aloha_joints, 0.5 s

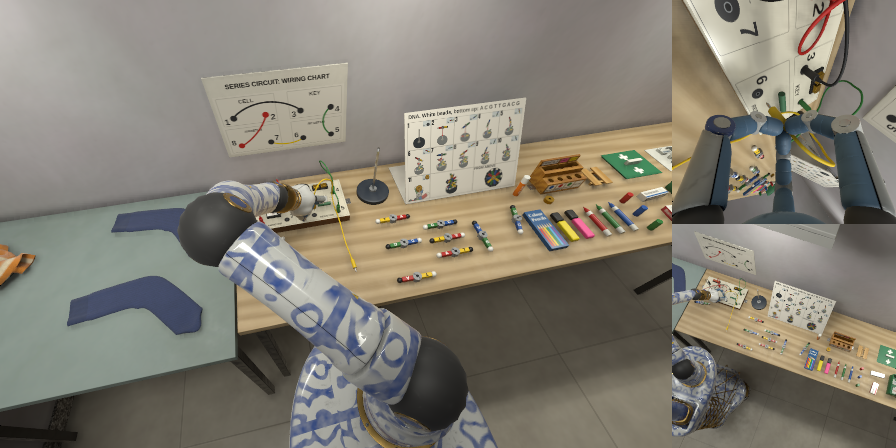R joints -51 62 -44 98 -9 15 82, 638 47 92, 49 -45 -74, 55 -51 67, 4, tips 0 -10 132, 9 5 133, -9 4 133. Torso joints 576. Base. Head -14 53. Camera 12 133 812, 58 -15 -80, -24 -97 0
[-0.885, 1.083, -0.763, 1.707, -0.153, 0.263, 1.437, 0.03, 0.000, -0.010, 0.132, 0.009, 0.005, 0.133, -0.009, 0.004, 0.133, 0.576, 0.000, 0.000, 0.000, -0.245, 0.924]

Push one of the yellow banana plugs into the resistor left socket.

[-0.887, 1.131, -0.758, 1.699, -0.137, 0.238, 1.456, 0.00, 0.000, -0.010, 0.132, 0.006, 0.003, 0.130, -0.005, 0.003, 0.131, 0.576, 0.000, 0.000, 0.000, -0.246, 0.922]
